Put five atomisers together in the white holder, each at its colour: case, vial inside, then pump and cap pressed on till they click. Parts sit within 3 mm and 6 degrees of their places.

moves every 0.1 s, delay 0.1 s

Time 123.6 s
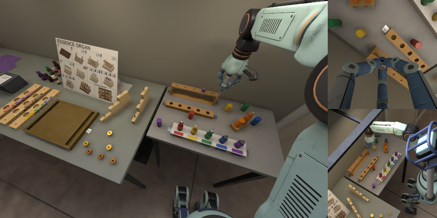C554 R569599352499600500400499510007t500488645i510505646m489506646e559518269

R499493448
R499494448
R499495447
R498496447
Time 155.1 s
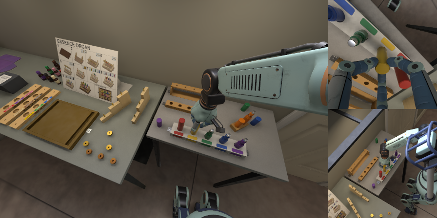C554 R537620317497600499401497510020t500483645i514510645m482509646e554509248

hold
hold
R500501500
R500505500t500520489i475484482m526485483
Rt500507497i491494496m510495496
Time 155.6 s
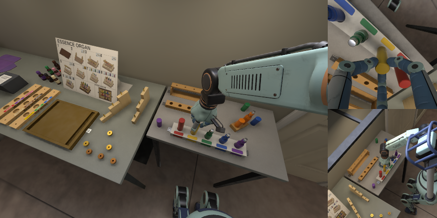C554 R537621317497600499401497510020t500483645i514510645m482509646e554509248

Rt500499500i501500500m499500500
Rt500497500i502501500m498502500
Rt500495500i504502500m496502500
Rt500491500i509504500m494504500
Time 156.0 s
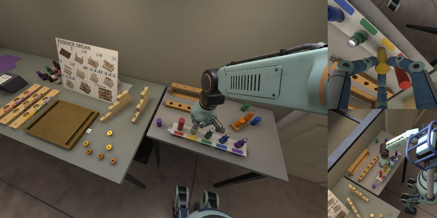C554 R537621317497600499401497510026t500479645i517511646m480511646e554509248

Rt500491501i509504500m494504500
Rt500495501i506502500m497503500
R500498500m499501501
R500490500i500500501
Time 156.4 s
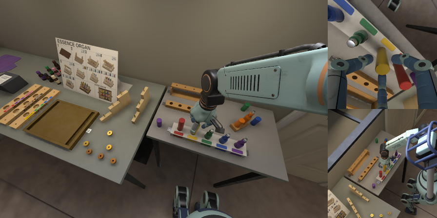C554 R537621317497600499401497510041t500472646i524514646m475514646e554509248

R501482500
R504480502
R510482505
R522488512
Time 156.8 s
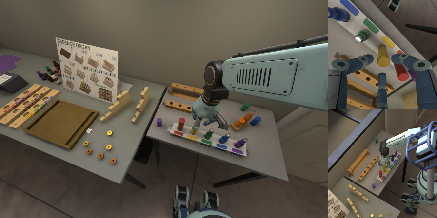C554 R539614318497600499401497510040t500472646i524514647m475514647e554508245

R533494518500500499500
R541499521
R544503522
R545505523
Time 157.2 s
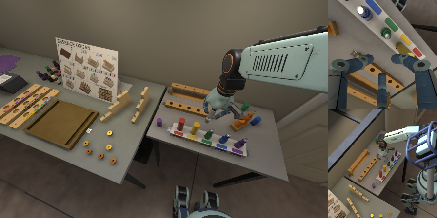C554 R555612327497600499401498510040t500472646i524514647m475514647e556510251

R546507524
R546508524
R545509523500500498500
R545510523
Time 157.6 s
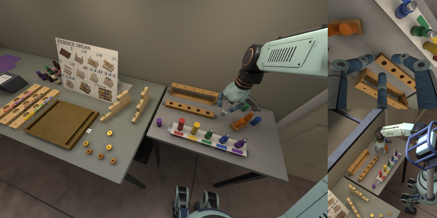C554 R575615338498600498401498510040t500472646i524514647m475514647e560515262

R545511523
R544511522501500499500
R544512522
R543512523
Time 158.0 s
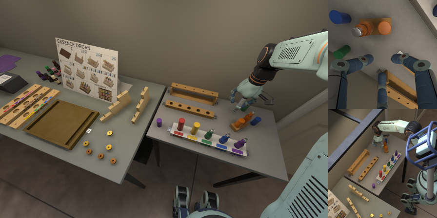C554 R594620348498600499400498510040t500472646i524514647m475514647e569523274

R543513523
R541514521
R538515519
R527513514
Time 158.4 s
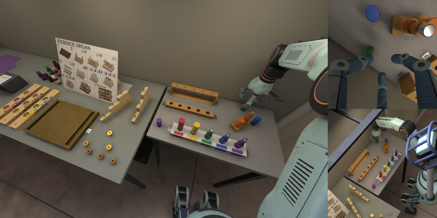C554 R612626357498600499400499510040t500472646i524514647m475514647e578534284

R518511509
R508506504
hold
R500501500500500499500
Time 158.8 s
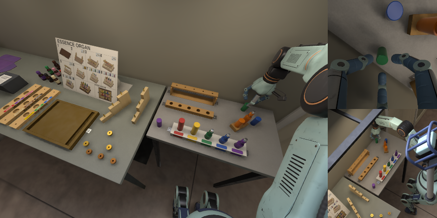C554 R617629360499600499400499510040t500472646i524514647m475514647e581538287

hold
hold
R499506500
R499511500
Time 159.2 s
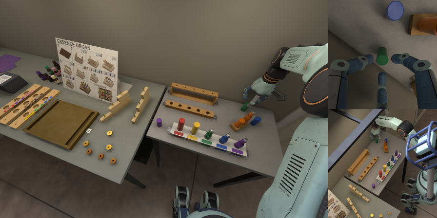C554 R617630360499600499400500510040t500472646i524514647m475514647e581538287

R500514500
R500513500
R500509500
R500505500
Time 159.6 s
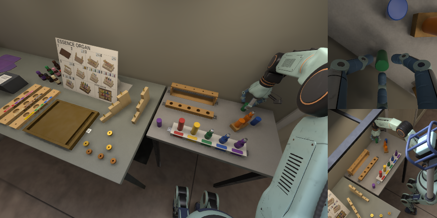C554 R617635360499600499400500510040t500472646i524514647m475514647e581540288

hold
hold
Rt500504501i495497500m505497500
hold
Rt500505500i495497500m505497500
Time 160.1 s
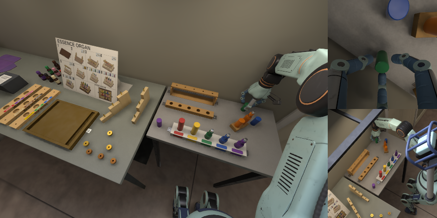C554 R617636360499600499400500510036t500474647i522513647m477513647e581540289

Rt500506500i495497500m505497500
Rt500506500i495497500m505497500
Rt500506500i495497500m505497500
Rt500502499i498499499m502499499
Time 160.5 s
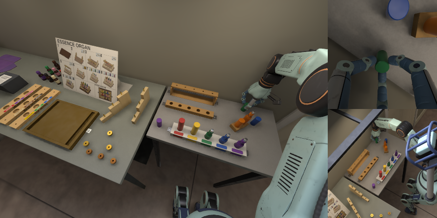C554 R617636360499600499400500510025t500480647i517510647m482510647e581540289

Rt500512494i485491492m515492492
Rt500522488i473484481m528484481
Rt500529482i465480471m535480471
R500499500i466480472m534480473
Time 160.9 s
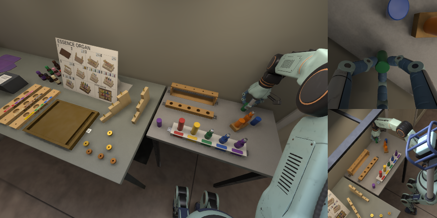C554 R617636360499600499400500510020t500482646i516509646m484509646e581540289

R499490500
R497479498
R487471491
R475468482
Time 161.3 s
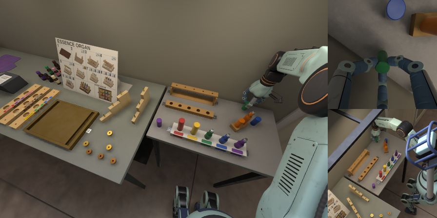C554 R616630359500600499400500510020t500482646i516509646m484509646e579536285

R466470476
R462475473
R460479472
R459481471
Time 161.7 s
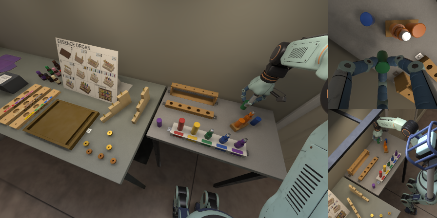C554 R601618348500600499400500510020t500482646i516509646m484509646e569522272

R458484470
R458485470
R457487470
R457488470
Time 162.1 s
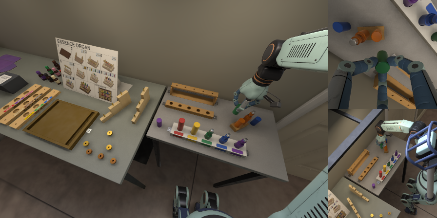C554 R583611335500600500400500510020t500482646i516509646m484509646e560513257

R456489469
R458491470
R458493470
R461495472
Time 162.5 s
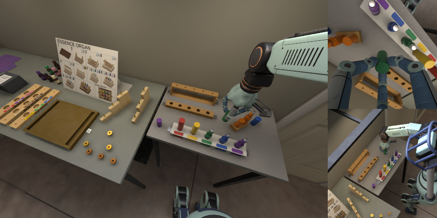C554 R565607321500600499400500510020t500482646i516509646m484509646e556508241

R470499479
R480503487t500527484i466481473m533479473
R490503494
hold
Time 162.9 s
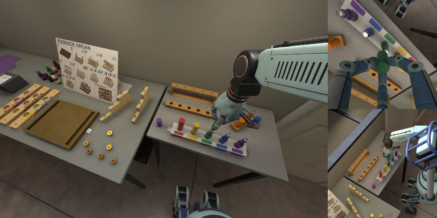C554 R553607313500600499400500510020t500482646i515509646m484509646e555507235

hold
hold
R500504499500500501500
R500509498
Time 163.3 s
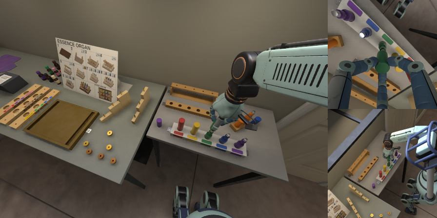C554 R553608313499600499400500510020t500482646i515509646m484509646e555507236

R500514499
R500517500
R500519500
R500518500
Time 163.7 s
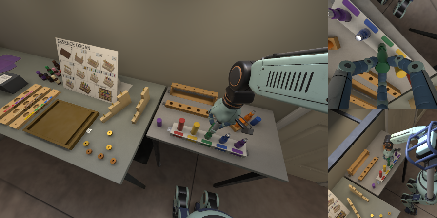C554 R553614312499600499400499510020t500482646i515509646m484509646e555507239

R500515499
R500512500
R500512500
R500512499
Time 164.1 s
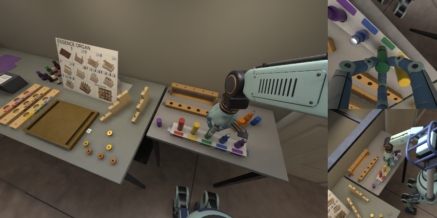C554 R553621312499600499400499510020t500482646i515509646m484509646e555508242

R500511500
R500513500
R500514500i467480474m534481474
hold
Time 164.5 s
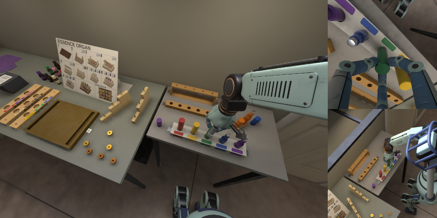C554 R553622313499600499400499510019t500482645i515509645m484509645e555508243

R500507499
R500501499
R500499500
R500497500
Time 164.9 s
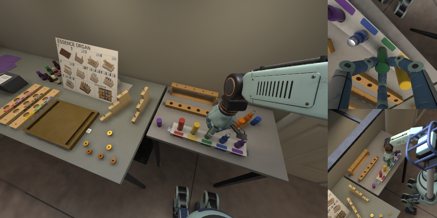C554 R553621312499600499401499510020t500482646i515509646m484509646e555508242

R500497500
hold
R500499500
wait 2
R500501500
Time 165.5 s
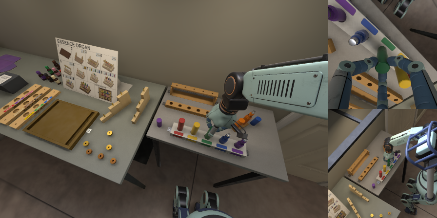C554 R553620312499600499400499510020t500482646i515509646m484509646e555508242

R500502500t500521489i473485482m526484482
Rt500508496i490494495m510494495
Rt500499500i501500500m499500500
Rt500497500i503501500m498502500
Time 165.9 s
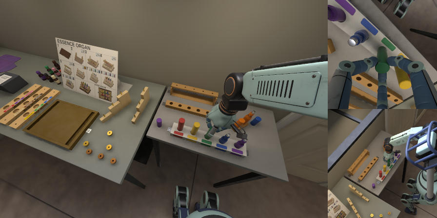C554 R553621312499600499400499510022t500481646i516510646m483510646e555508242

Rt500496500i504502500m496502500
Rt500491500i507505500m493504500
Ri507504500m493504500
Rt500495500i505503500m495503500
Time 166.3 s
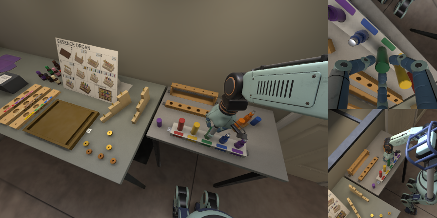C554 R553621312499600499400499510037t500473646i523513646m477513646e555508242

Ri502501500m498501500
hold
R500499500
R500491500
R501482500
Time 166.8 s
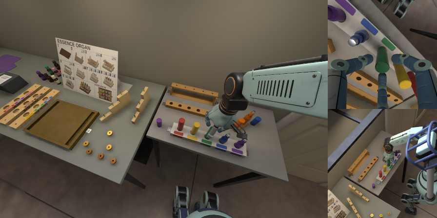C554 R553619312499600499400499510041t500471646i525514646m475514646e555508241

R506480502
R513483505
R526484510
R538484513
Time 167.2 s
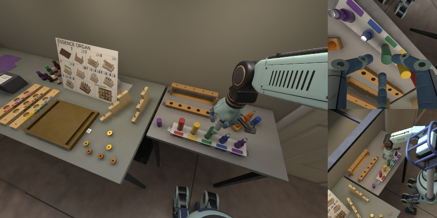C554 R559611315499600499400499510041t500471646i525514646m475514646e556507239

R546485515500500499500
R549488516
R552491517
R550494517
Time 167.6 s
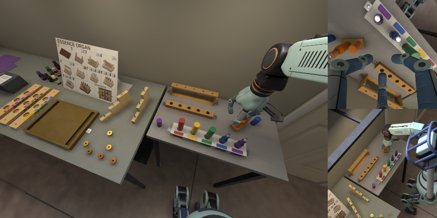C554 R580606322499600499400499510041t500471646i525514646m475514646e558509246

R550497517
R551501517
R550506517
R550512517
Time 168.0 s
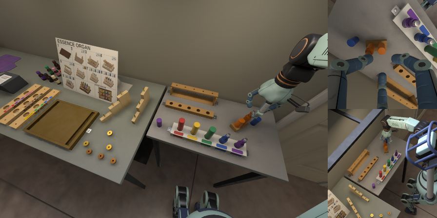C554 R602606329499600499400499510041t500471646i525514646m475514646e565514258

R545521515
R541530513
R531538510
R520541507
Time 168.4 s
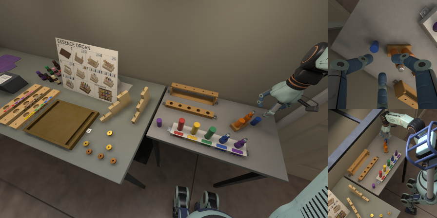C554 R619618335499600499400499510041t500471646i525514646m475514646e576522269

R510536504
R503525501
R500512500
hold
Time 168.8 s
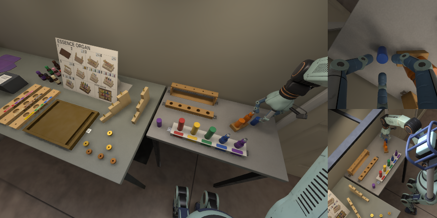C554 R622629336499600499400499510041t500471646i525514646m475514646e579526273

hold
R500500500
R500501500
R500507500
R500512500
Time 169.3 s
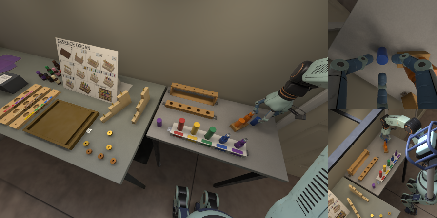C554 R622630336499600499400499510041t500471646i525514646m475514646e580526274

R500514500
R500513500
R500509500
R500506500
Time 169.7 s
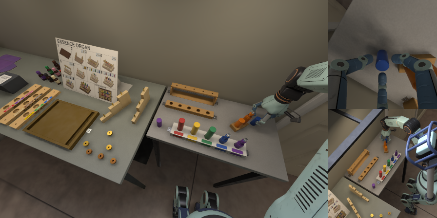C554 R622635336499600499400499510041t500471646i525514646m475514646e581528276

hold
hold
Rt500504500i496498500m504498500
R500500500
Rt500504500i496498500m504498500
